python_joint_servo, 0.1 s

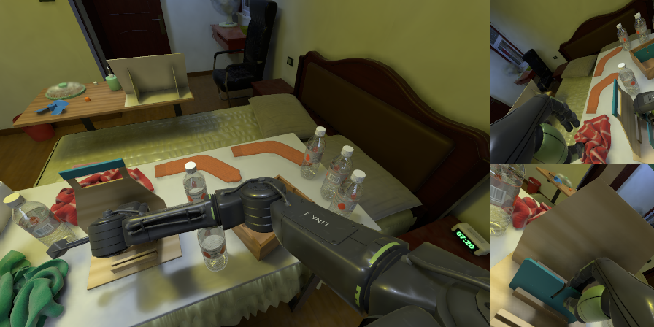R joints 66 -9 -90 76 22 -83 87, 497 162 888, 12 1 -99, 99 2 12, 0, tips 15 41 124, 23 54 125, 7 53 126, -10 40 61, -21 40 55. L joints 100 55 -69 65 110 -84 -37, 563 342 1218, 9 -9 -99, -62 78 -13, 23, tips 15 -28 124, 24 -65 126, 6 -66 126, -10 -41 66, -22 -39 59. Torso joints 458. Base. Camera 102 -25 1433, 69 -25 -68, -34 -94 0
right.servo_j([1.153, -0.156, -1.570, 1.318, 0.387, -1.456, 1.523])
right.gripper.move(0.000)
right.move_thumb(0.015, 0.041, 0.124)
right.move_index(0.023, 0.054, 0.125)
right.move_middle(0.007, 0.053, 0.126)
right.move_ring(-0.010, 0.040, 0.061)
right.move_little(-0.021, 0.040, 0.055)
left.servo_j([1.753, 0.956, -1.197, 1.127, 1.921, -1.473, -0.641])
left.gripper.move(0.023)
left.move_thumb(0.015, -0.028, 0.124)
left.move_index(0.024, -0.065, 0.126)
left.move_middle(0.006, -0.066, 0.126)
left.move_ring(-0.010, -0.041, 0.066)
left.move_little(-0.022, -0.039, 0.059)
torso.move(0.458)
base.move(0.000, 0.000, 0.000)

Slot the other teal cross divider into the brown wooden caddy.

right.servo_j([1.169, -0.156, -1.569, 1.328, 0.402, -1.465, 1.525])
right.move_thumb(0.021, 0.080, 0.101)
right.move_index(0.019, 0.034, 0.115)
right.move_middle(0.004, 0.032, 0.113)
right.move_ring(-0.010, 0.040, 0.058)
right.move_little(-0.020, 0.040, 0.053)
left.servo_j([1.752, 0.957, -1.197, 1.129, 1.921, -1.472, -0.641])
left.move_middle(0.006, -0.066, 0.125)
left.move_ring(-0.010, -0.041, 0.065)
left.move_little(-0.021, -0.039, 0.059)
